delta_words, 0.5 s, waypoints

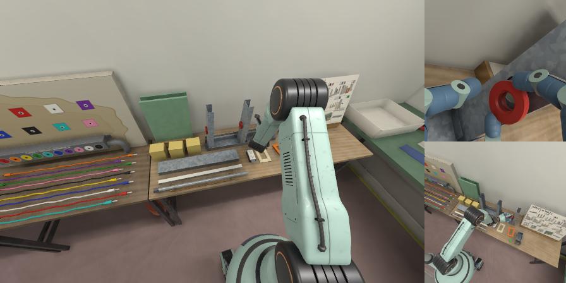R 332 608 654, 47 26 84, 88 -22 -42, 40, tips 0 -24 145, 27 12 146, -27 12 146. Base. Head -12 50. Camera 759, 0 77 64, 100 0 0

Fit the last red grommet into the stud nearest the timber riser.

R left 2 up 1 away 16 tipaway 0 close 15t500500500i491499498m508498498 B500500500
